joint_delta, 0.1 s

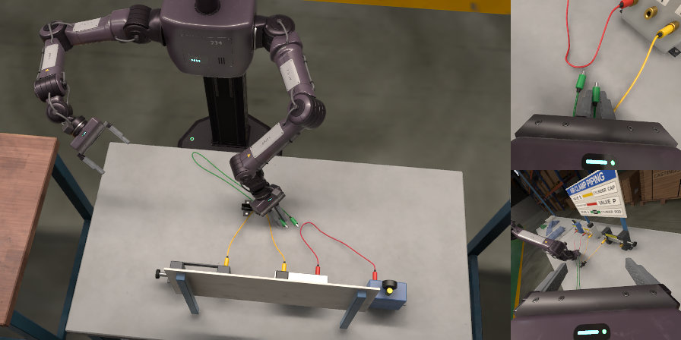R joints 3 75 13 113 -52 31 -92, 507 -248 324, 45 81 -39, 73 -58 -36, 110. L joints 93 23 -133 90 -71 -35 34, 548 281 16, 43 52 -74, 77 -64 0, 13. Torso joints 784. Base. Camera 1311 287 1954, -44 -5 -90, -10 99 -1

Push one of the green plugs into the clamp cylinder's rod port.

R498499503500499500499500 L531514515533467512508487 B500500500
